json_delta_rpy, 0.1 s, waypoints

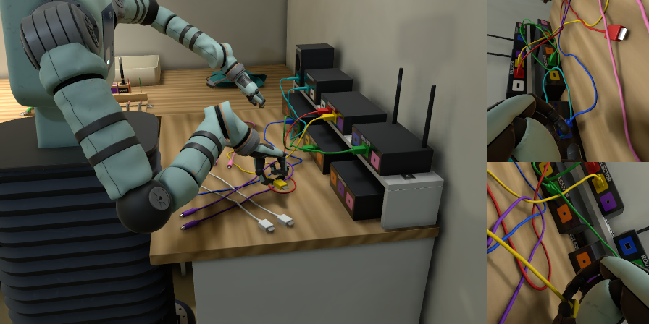R 440 -132 38, 17 -23 -96, 96 27 11, 0, tips 14 31 90, 17 44 91, 5 37 53. L 488 336 72, 48 21 -85, -41 91 -1, 8, tips 14 -25 90, 15 -54 92, 5 -37 62. Base. Camera 233 -1032 531, 13 90 -43, 99 -15 -2

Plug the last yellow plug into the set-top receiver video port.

{"right": {"position": {"x": 1.7, "y": 7.6, "z": 20.0}, "rotation": {"roll": 0.3, "pitch": 0.5, "yaw": -0.2}, "thumb": {"thumb_x": 1.2, "thumb_y": 5.7, "thumb_z": -2.5}, "index": {"index_x": 0.7, "index_y": -6.6, "index_z": -4.0}, "middle": {"middle_x": 0.0, "middle_y": -0.5, "middle_z": 0.4}}, "left": {"position": {"x": 0.0, "y": -0.5, "z": 0.2}, "rotation": {"roll": -0.1, "pitch": 0.0, "yaw": 0.0}, "grip": 0.11, "thumb": {"thumb_x": 0.1, "thumb_y": 0.6, "thumb_z": 0.0}, "index": {"index_x": -0.2, "index_y": 0.4, "index_z": -0.1}, "middle": {"middle_x": 0.5, "middle_y": -0.1, "middle_z": 0.5}}, "base": {"forward": -0.1, "left": -0.8, "turn_left": 0.0}}
